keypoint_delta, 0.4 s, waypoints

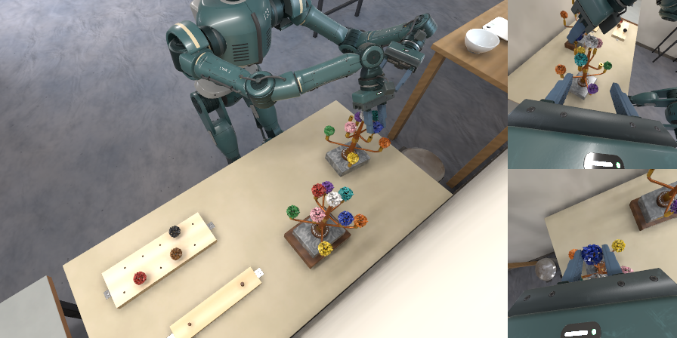R 350 694 580, 26 84 -48, -89 0 -46, 36. L 411 674 747, -56 49 -67, -77 -1 64, 70. Base. Camera 945, -2 85 53, 100 3 0

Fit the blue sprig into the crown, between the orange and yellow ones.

R499507500490501495511501506 L500500500
